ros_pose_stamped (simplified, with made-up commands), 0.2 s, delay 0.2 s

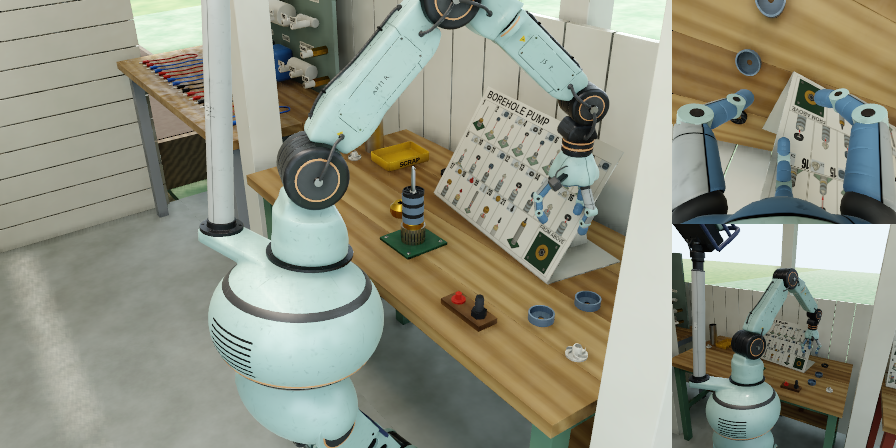R 412 -286 170, 0 1 -100, 43 90 1, 77, tips 0 -46 147, 41 23 146, -41 23 147. Base. Camera -788 -853 880, 60 63 -49, 70 -71 -6
pose: {position: {x: 0.4124, y: -0.2863, z: 0.1698}, orientation: {x: -0.222, y: -0.975, z: -0.005, w: 0.000}}
gripper: {position: 0.0774}
thumb: {thumb_x: 0.0000, thumb_y: -0.0465, thumb_z: 0.1466}
index: {index_x: 0.0405, index_y: 0.0232, index_z: 0.1463}
middle: {middle_x: -0.0407, middle_y: 0.0232, middle_z: 0.1466}
base: {forward: 0.0000, left: 0.0000, turn_left: 0.000}

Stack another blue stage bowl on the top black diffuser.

pose: {position: {x: 0.3969, y: -0.3439, z: 0.0943}, orientation: {x: -0.223, y: -0.975, z: -0.001, w: -0.001}}
gripper: {position: 0.0777}
thumb: {thumb_x: 0.0000, thumb_y: -0.0466, thumb_z: 0.1466}
index: {index_x: 0.0406, index_y: 0.0234, index_z: 0.1463}
middle: {middle_x: -0.0406, middle_y: 0.0234, middle_z: 0.1461}
